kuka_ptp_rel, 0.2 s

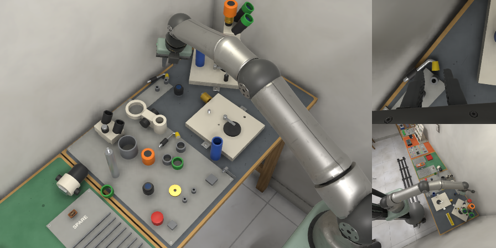R joints 9 66 -9 47 11 51 29, 794 -165 78, 28 -5 -96, -70 -69 -17, 27. Torso joints 505. Base. Camera 113 512 1118, 37 -42 -83, -74 -67 1

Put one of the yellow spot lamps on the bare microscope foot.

PTP_REL {A1 -3.97, A2 -1.87, A3 -3.17, A4 8.35, A5 -2.19, A6 -9.99, A7 2.31}
GRIP(22.1)
